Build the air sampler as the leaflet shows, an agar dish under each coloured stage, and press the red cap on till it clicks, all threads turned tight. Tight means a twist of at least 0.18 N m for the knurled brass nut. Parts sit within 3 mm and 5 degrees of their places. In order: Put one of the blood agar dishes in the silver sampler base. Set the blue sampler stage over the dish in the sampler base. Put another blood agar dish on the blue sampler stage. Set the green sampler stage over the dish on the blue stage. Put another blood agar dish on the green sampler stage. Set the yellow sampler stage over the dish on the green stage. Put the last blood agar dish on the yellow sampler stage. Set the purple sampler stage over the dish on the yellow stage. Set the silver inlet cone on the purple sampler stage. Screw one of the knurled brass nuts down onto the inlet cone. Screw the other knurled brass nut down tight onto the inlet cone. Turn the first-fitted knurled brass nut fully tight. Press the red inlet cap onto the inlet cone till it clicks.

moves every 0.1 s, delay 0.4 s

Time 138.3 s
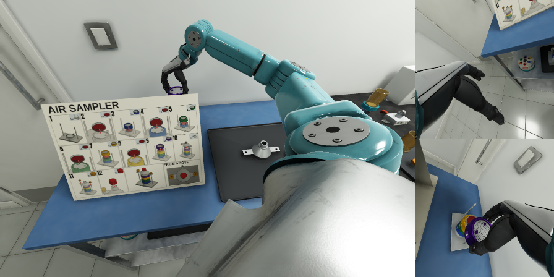C545 R467578392500600499412500548068t515503625i521585625m504585625e554549351 L413615235505600496580494440096t515512623i521394624m504394625e456612174 E447546

R498505501
hold
hold
hold
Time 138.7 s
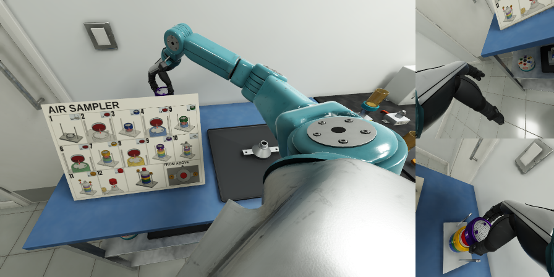C545 R455581396500600500415500553068t515503625i521585625m504585625e538551352 L413615235505600496580494440096t515512623i521394624m504394625e456612174 E447546

hold
R500508500
R499517500500501500500
R499524500499501500500
R500527500
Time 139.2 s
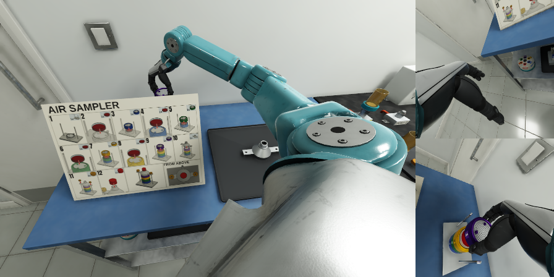C545 R455582396500600500415500553068t515503625i521585625m504585625e538552352 L413615235505600496580494440096t515512623i521394624m504394625e456612174 E447546

R500521500
R500513500
R500508500
R500505500
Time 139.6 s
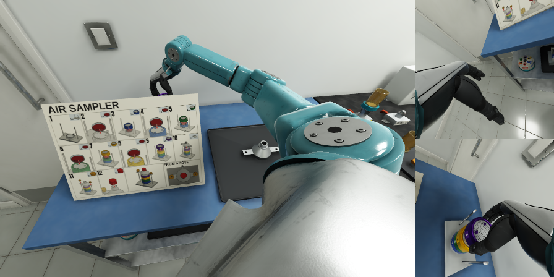C545 R454590396500600499416500554068t515503625i521585625m504585625e538554351 L413615235505600496580494440096t515512623i521394624m504394625e456612174 E447546

R500503500
hold
hold
hold
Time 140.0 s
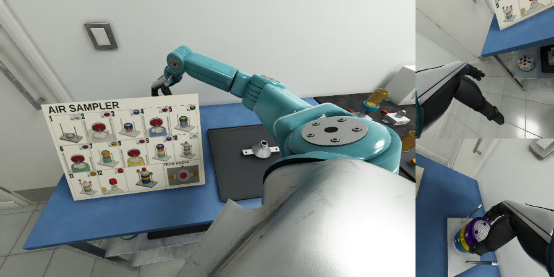C545 R454596396500600499416500554068t515503625i521585625m504585625e538557351 L413615235505600496580494440096t515512623i521394624m504394625e456612174 E447546

hold
Rt500507500i500495500m500498500
Rt500499500i500499500m500499500
Ri500501500m500501500
Rt500499500i500502500m500502500
Rt500499500i500503500m500503500
Rt500498500i500503500m500503500
Rt500495500i500508500m500508500
Rt500497500
Rt500499500i500505500
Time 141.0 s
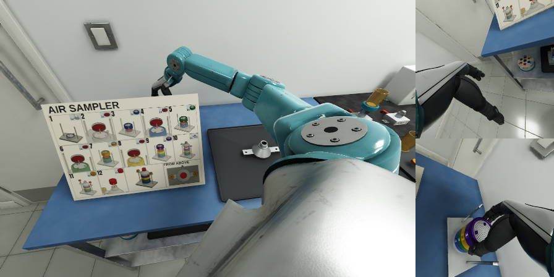C545 R454596396500600499416500554072t515500625i521587625m504587625e538557351 L413615235505600496580494440096t515512623i521394624m504394625e456612174 E447546

Rt500502500
R500495500
R500486500
R504478498
R510473495
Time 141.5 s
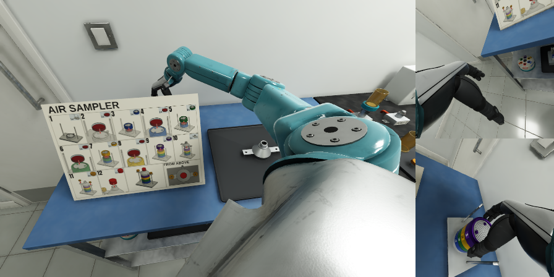C545 R454596396500600499416500554084t515496625i521595626m504595625e538557351 L413615235505600496580494440096t515512623i521394624m504394625e456612174 E447546

R521474491500498500500e524486502
R534478486500496500500
R544485481500494500500
R548490479500492500500
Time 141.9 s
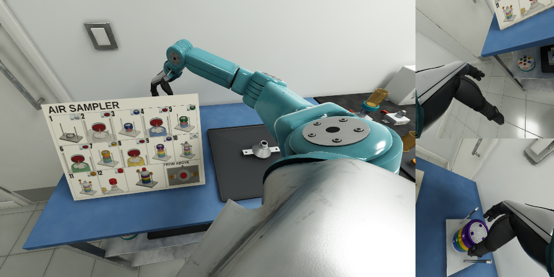C545 R456590395500600499416500554083t515498625i521596626m504595625e539555351 L413615235505600496580494440096t515512623i521394624m504394625e456612174 E447546

R549494478499491500500
R549497478499491500500
R549500478499492500500
R549502478499492500500
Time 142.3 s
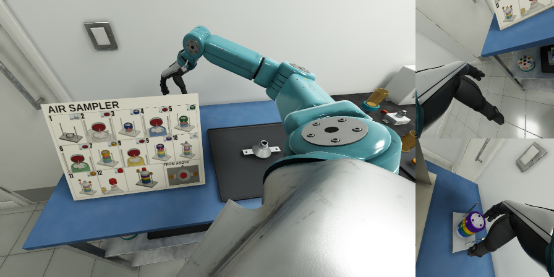C545 R471581389500600500412500548083t515498625i521596626m504595625e554549351 L413615235505600496580494440096t515512623i521394624m504394625e456612175 E447546

R549505479499491500500
R549507479499491500500e534466466
R548509479500491500500e529474466
R548511479500491500500
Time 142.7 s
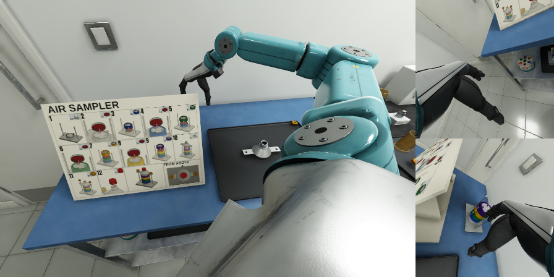C545 R492580380500600500407500537083t515498625i521596626m504595625e577537343 L413615235505600496580494440096t515512623i521394624m504394625e456612175 E447546

R547514480499492499500
R546517480499492499500
R546519480500491500500
R546519480500491500500
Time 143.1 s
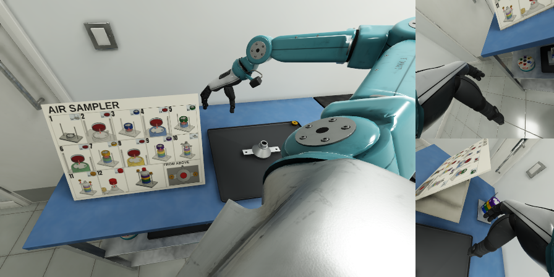C545 R513583371500600501403499524083t515498625i521596626m504595625e592522328 L413615235505600496580494440096t515512623i521394624m504394625e456612174 E447546

R545520481500491499500
R543522482500492499500
R537523484500494499500
R529521487
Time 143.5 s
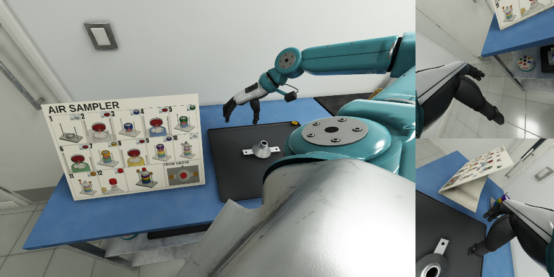C545 R533591362499600500401499512083t515498625i521596626m504595625e602519314 L413615235505600496580494440096t515512623i521394624m504394625e456612174 E447546

R519517492499498500500
R509512496
R503507499
R501503500500500499500
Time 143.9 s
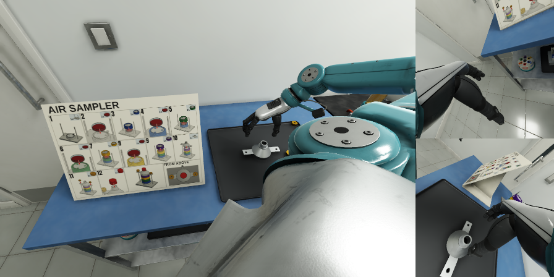C545 R550600355500600501400500502083t515498625i521596626m504595625e608523303 L413615235505600496580494440096t515512623i521394624m504394625e456612174 E447546

hold
hold
hold
hold
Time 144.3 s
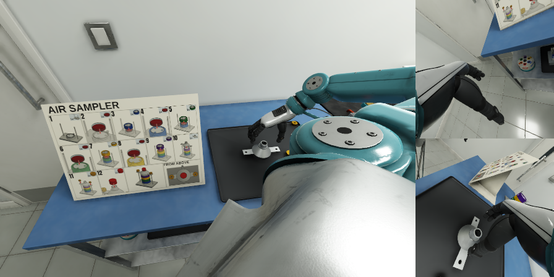C545 R554604353499600500400499501083t515498625i521596626m504595625e609525301 L413615235505600496580494440096t515512623i521394624m504394625e456612174 E447546

R500504500t500504500i500495500m500494500
R500508500t500510500i500490500m500489500
R500510500t500511500i500489500m500488500
R500510500t500510500i500489500m500488500
R500508500t500510500i500489500m500494500
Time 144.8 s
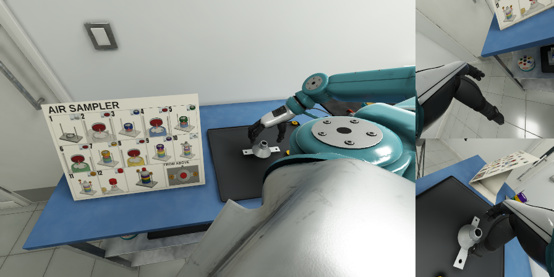C545 R554605353500600500400500501082t515498625i521595626m504595625e609525301 L413615235505600496580494440096t515512623i521394624m504394625e456612174 E447546

R500506500t500509500i500495500m500495500
Rt500502500i500496500m500496500
Rt500502500
Rt500503500i500496500m500499500
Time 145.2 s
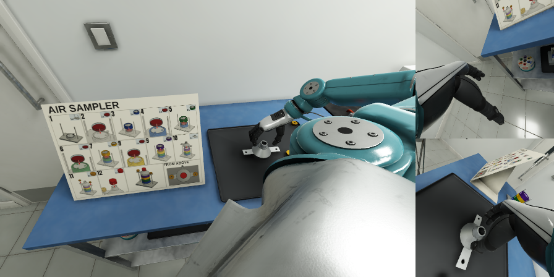C545 R554609353500600500400500501055t515511625i521581626m504580625e609526303 L413615235505600496580494440096t515512623i521394624m504394625e456612174 E447546

Rt500512498i500492498m500497499
Rt500504500i500497500m500497500
Rt500504500i500496500m500496500
Rt500502501i500497501m500496501
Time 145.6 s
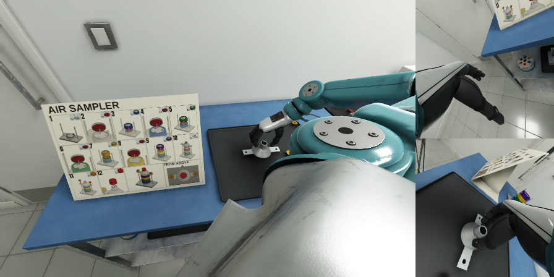C545 R554610353500600500400500501045t515516625i521576626m504576625e609527303 L413615235505600496580494440096t515512623i521394624m504394625e456612174 E447546

Rt500504500i500495500m500495500
Rt500505500i500495500m500495500
Rt500505500i500494500m500495500
Rt500505500i500495500m500495500
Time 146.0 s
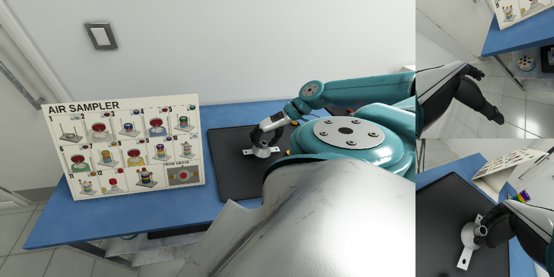C545 R554610353500600500400500501033t515523624i521570625m504572625e609527303 L413615235505600496580494440096t515512623i521394624m504394625e456612174 E447546

Rt500502500i500494500m500495500
Rt500499500i500500499m500495500
Rt500503499i500497499m500499500
Rt501512497i500493498m500499499
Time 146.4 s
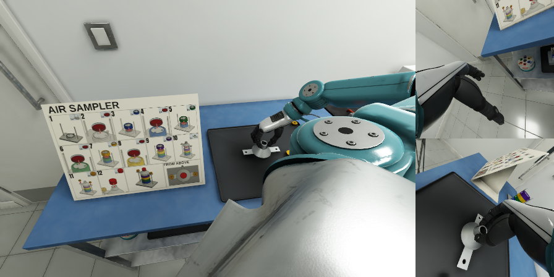C545 R554610353500600500400500501022t515528625i521564626m504566625e609527303 L413615235505600496580494440096t515512623i521394624m504394625e456612174 E447546

Rt501518495i499490497m500497498
R500499500
R499490501i499490497m501496498
R496479502m501495498
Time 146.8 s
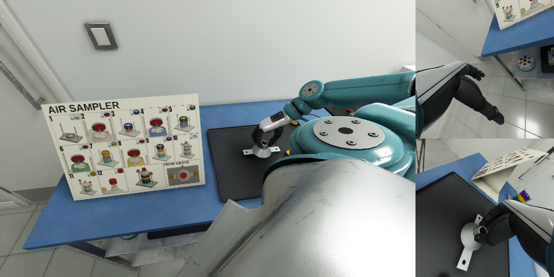C545 R554610353500600500400500501020t515528625i521562625m504563626e609527303 L413615235505600496580494440096t515512623i521394624m504394625e456612174 E447546

R486469506
R474463511t502517495i500488496
R464464516t502519494i499487496m500494498
R459468518500499500500t503520493i499486495
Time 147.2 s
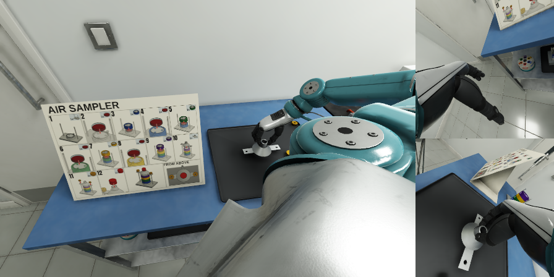C545 R553607353500600500400500501018t515530624i521562626m504563625e609526303 L413615235505600496580494440096t515512623i521394624m504394625e456612174 E447546

R456471519
R454473520
R454476520500499500500m501493497
R453477521
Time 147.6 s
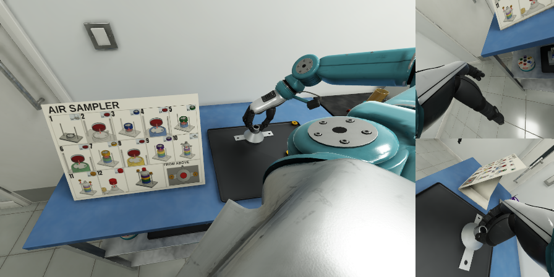C545 R541592359500600500400500501017t515530624i521561626m504563625e606522307 L413615235505600496580494440096t515512623i521394624m504394625e456612174 E447546

R452479521501499501500
R452480521
R451483521
R450485522500499500500
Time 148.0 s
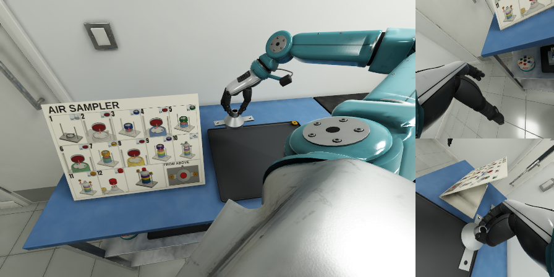C545 R522581367501600499400501499017t515531624i521562626m504563625e599522321 L413615235505600496580494440096t515512623i521394624m504394625e456612174 E447546

R450488522
R449490522
R448493522501499501500
R448495522
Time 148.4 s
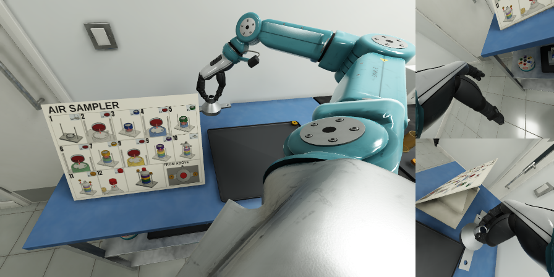C545 R501573376500600500400500498017t515530624i521561626m504563625e585531337 L413615235505600496580494440096t515512623i521394624m504394625e456612174 E447546

R448498523501499500500
R450501522e440497507
R458504518
R468506514
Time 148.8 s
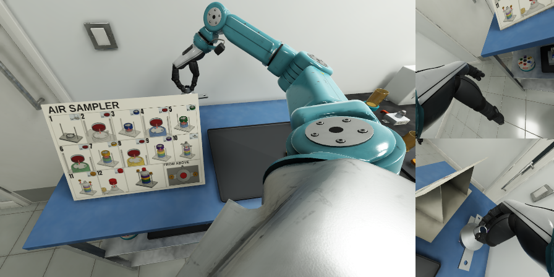C545 R479569385500600499400500497017t515530624i521561626m504563625e561544350 L413615235505600496580494440096t515512623i521394624m504394625e456612174 E447546

R481508509
R491508505
hold
R500502501
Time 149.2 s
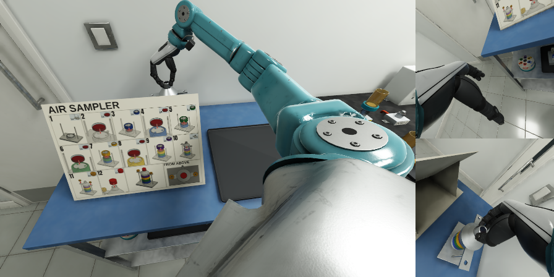C545 R459570393500600499400500496017t515530624i521561626m504563625e535544353 L413615235505600496580494440096t515512623i521394624m504394625e456612174 E447546

hold
hold
R500499500
hold
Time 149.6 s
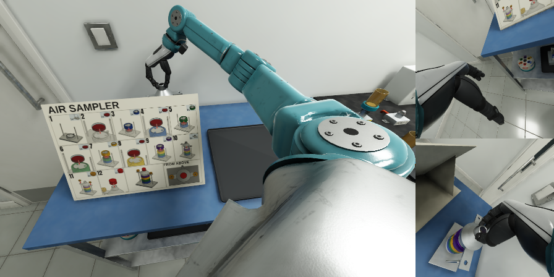C545 R455573395500600500400500496017t515530624i521561626m504563625e528544352 L413615235505600496580494440096t515512623i521394624m504394625e456612174 E447546

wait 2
R500504500
R500509500499502501500t504520494m500493497
R500511500499503502500
R500509500499502502500
R500508499
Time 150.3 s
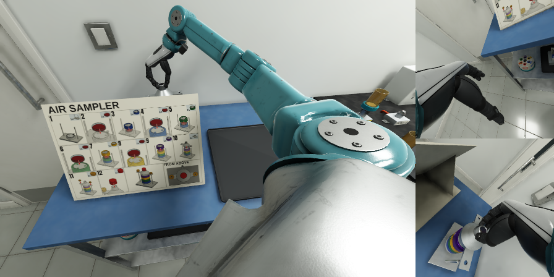C545 R455573395500600500400500496017t515530624i521561626m504563625e529544352 L413615235505600496580494440096t515512623i521394624m504394625e456612174 E447546

R500507500500501500500
R500507500
R500509500
R500511501
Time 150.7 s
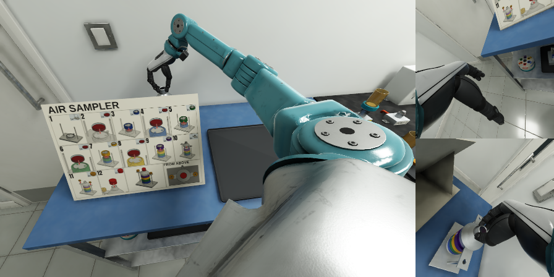C545 R455577395498600498400498499017t517530624i521561626m504562625e530547352 L413615235505600496580494440096t515512623i521394624m504394625e456612174 E447546

R500513501t502520493m500495498
hold
Rt500521493m500496499
hold
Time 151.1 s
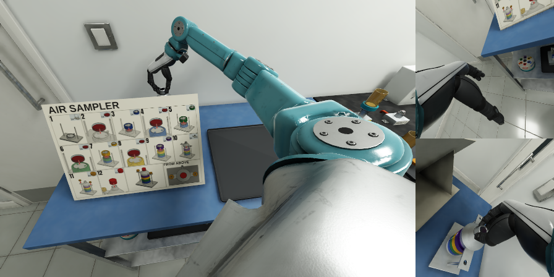C545 R455578396497600499400497500017t517530625i521561625m504562624e531548353 L413615236505600496580494440096t515512623i521394624m504394625e456612175 E447546

hold
hold
R501508501
R501503501
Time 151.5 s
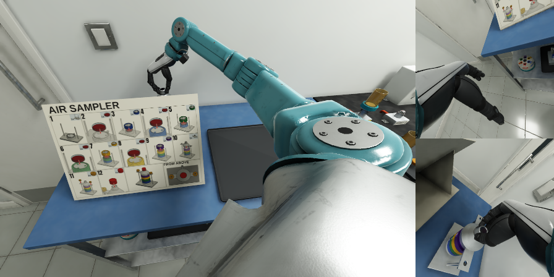C545 R455578396496600499400496500017t516529625i521560625m504561624e531548353 L413615236505600496580494440096t515512623i521394624m504394625e456612175 E447546

R500496500
R499491499
R500490499
R500492500
R500495501
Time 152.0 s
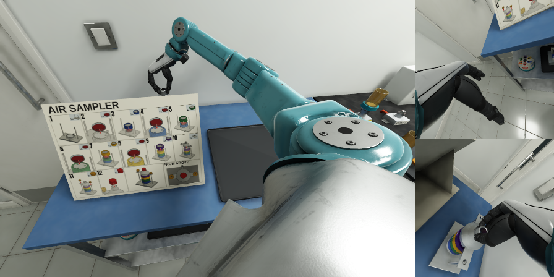C545 R455579395498600499400498500017t516529625i521560625m504561624e531548352 L413615235505600496580494440096t515512623i521394624m504394625e456612174 E447546

hold
hold
Rt504521494m501494498
hold
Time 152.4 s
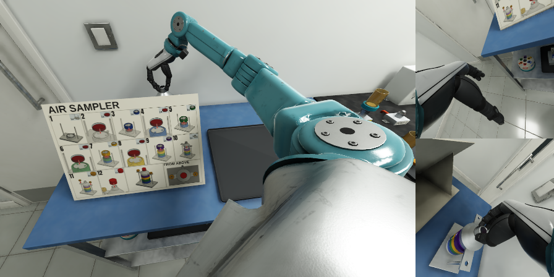C545 R455575395498600498400498500017t515529624i521560625m504562625e530546353 L413615235505600496580494440096t515512623i521394624m504394625e456612174 E447546

hold
R500505499500501500500
R500509499500502500500
R500509499500502501500
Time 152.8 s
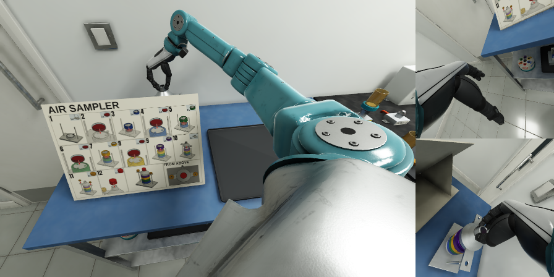C545 R455575395498600498400498500017t515530624i521560625m504562625e530546353 L413615235505600496580494440096t515512623i521394624m504394625e456612174 E447546

R500508500
R500507500500501500500
R500506500
R500506500
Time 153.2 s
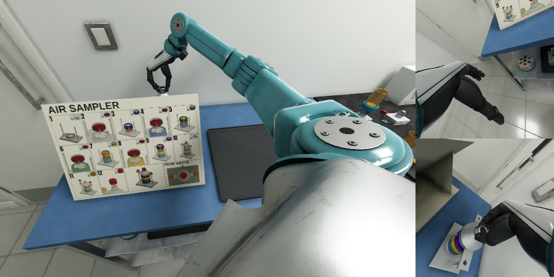C545 R455577395498600499400498501017t516530625i521561625m504562625e531547352 L413615235505600496580494440096t515512623i521394624m504394625e456612174 E447546

R500506500
hold
hold
hold
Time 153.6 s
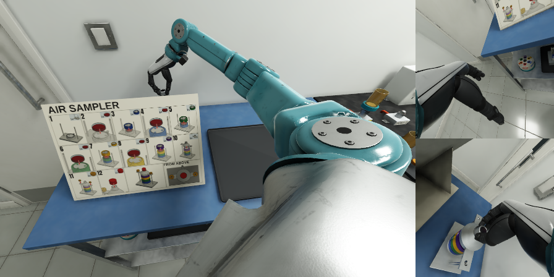C545 R455580395498600499400498503017t516530625i521561625m504562625e532549352 L413615235505600496580494440096t515512623i521394624m504394625e456612174 E447546

hold
hold
Rt501510497i499493498m500497498
R500500500t501500500i500499500m500499500
Rt500499500i500501500m500501500
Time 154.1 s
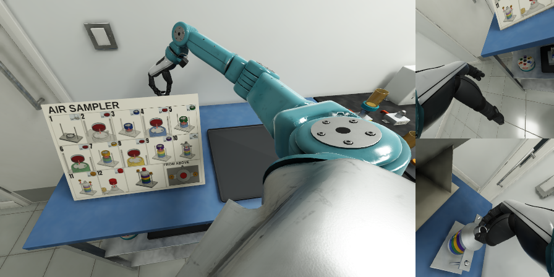C545 R455582395498600499400498503018t516529625i521561625m504562625e532549352 L413615235505600496580494440096t515512623i521394624m504394625e456612174 E447546

Rt500499500i500502500m500502500
Rt500499500i500502500m500503500
Rt500498500i500503500m500503500
Rt500493499i500509499m500508500
Rt500492499i500510500m500509500
Ri500508500
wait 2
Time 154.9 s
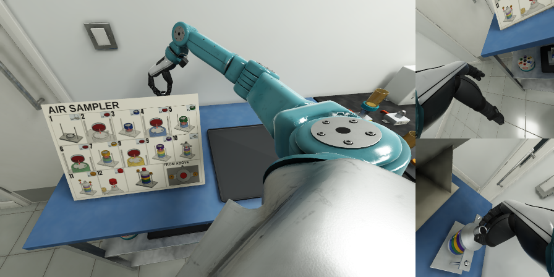C545 R455582395498600499400498503023t515527625i521564626m504566625e532549352 L413615235505600496580494440096t515512623i521394624m504394625e456612174 E447546

hold
R500495500
R500486500
R505479498t500501500
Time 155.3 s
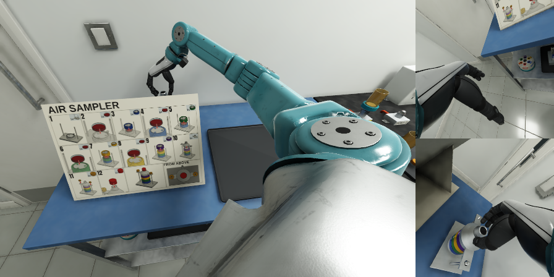C545 R455582395498600499400498503041t515519624i521574625m504574625e532549352 L413615235505600496580494440096t515512623i521394624m504394625e456612174 E447546

R515477494
R528481490500499500500e533494501
R541489486500498500500e546496499
R549497482500496500500e555497494
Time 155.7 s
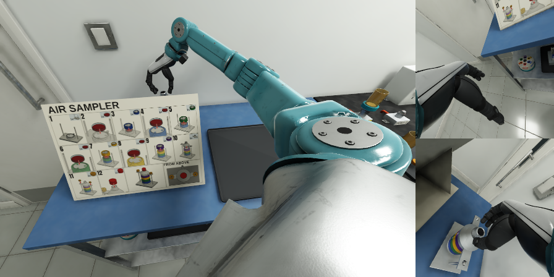C545 R455578395498600499400498503041t515519624i521574625m504575625e532548352 L413615235505600496580494440096t515512623i521394624m504394625e456612174 E447546

R552503481500496500500
R552507481500495500500
R552508481499495499500
R552509481499495499500
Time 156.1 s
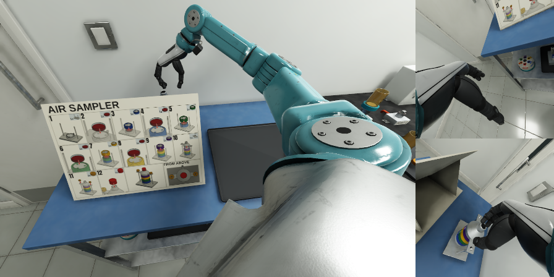C545 R469571390498600499400498501040t515520624i521574625m504575625e545546353 L413615235505600496580494440096t515512623i521394624m504394625e456612174 E447546

R551511482500495500500
R551512482500495500500
R551513482499496499500e534469470
R550514482499496499500e529476470
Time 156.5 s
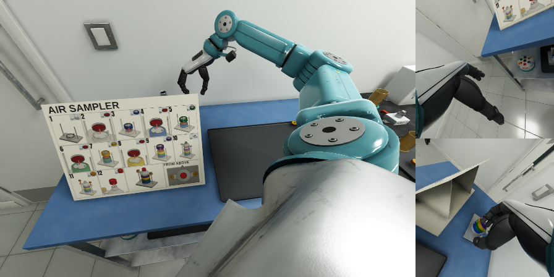C545 R491574382498600500400498494040t515520624i521574625m504575625e569542347 L413615235505600496580494440096t515512623i521394624m504394625e456612174 E447546

R549516482500495500500
R549517482500495500500
R549518483500495499500
R548520483500495499500
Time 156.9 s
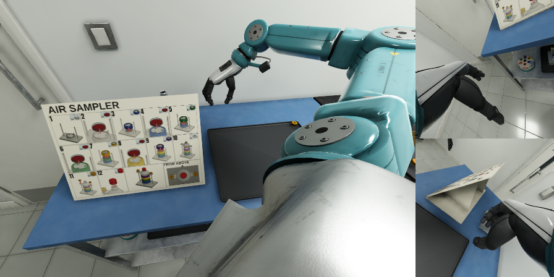C545 R513579375499600500401499488040t515520624i521574625m504575625e587527334 L413615235505600496580494440096t515512623i521394624m504394625e456612174 E447546

R548522483499495499500
R547522483499495499500
R547523484500495499500
R546524483500495499500
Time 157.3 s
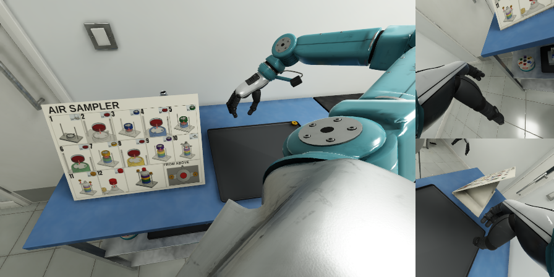C545 R534587367499600500402499481040t515520624i521574625m504575625e597520322 L413615235505600496580494440096t515512623i521394624m504394625e456612174 E447546

R546525483500495499500
R545526484500496499500
R544527484500496499500
R539526486500497499500
